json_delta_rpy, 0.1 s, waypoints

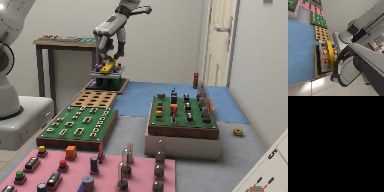R 372 360 90, 1 0 -100, -59 -80 -1, 7, tips 24 46 154, 25 85 156, 9 63 90, -14 59 80, -31 59 73. Base. Camera 609 -862 338, -8 95 -31, 100 9 4

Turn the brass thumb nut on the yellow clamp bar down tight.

{"arm": {"position": {"x": 2.0, "y": 0.2, "z": -2.0}, "rotation": {"roll": 0.4, "pitch": 0.9, "yaw": -24.0}, "grip": 0.00, "thumb": {"thumb_x": 2.2, "thumb_y": 8.2, "thumb_z": -3.3}, "index": {"index_x": 1.1, "index_y": -6.6, "index_z": -2.3}, "middle": {"middle_x": 0.0, "middle_y": 1.0, "middle_z": -0.5}, "ring": {"ring_x": 0.0, "ring_y": 1.5, "ring_z": -0.7}, "little": {"little_x": 0.6, "little_y": -0.1, "little_z": -0.1}}, "base": {"forward": -0.1, "left": 0.2, "turn_left": 0.0}}
